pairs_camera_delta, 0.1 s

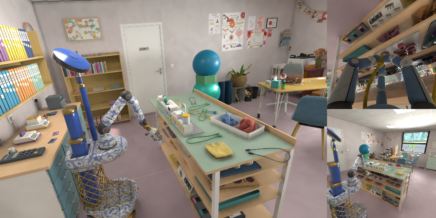R -37 302 1791, 65 69 32, 55 -72 43, 11, tips 0 -13 145, 10 6 145, -13 8 145. Base. Camera 1660, -8 -93 -36

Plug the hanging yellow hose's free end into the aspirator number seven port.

position x=+2 y=-45 z=-41 rotation rx=+12.3 ry=+11.4 rz=+2.3 grip=+3 thumb thumb_x=+0 thumb_y=+23 thumb_z=-15 index index_x=-27 index_y=-15 index_z=-21 middle middle_x=+28 middle_y=-20 middle_z=-24 | base forward=+0 left=+0 turn_left=+0.0
